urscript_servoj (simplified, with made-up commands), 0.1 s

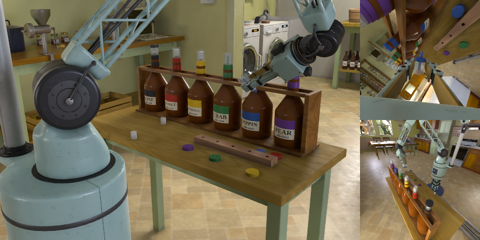R joints 25 41 108 61 70 -3, 749 -24 272, 14 84 -52, -87 -15 -47, 35. Torso joints 148. Camera -403 -779 586, 68 66 -32, 69 -73 -3
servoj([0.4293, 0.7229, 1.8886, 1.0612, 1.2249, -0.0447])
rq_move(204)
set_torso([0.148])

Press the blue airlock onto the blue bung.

servoj([0.4479, 0.7374, 1.9054, 1.1892, 1.2900, 0.0004])
rq_move(254)
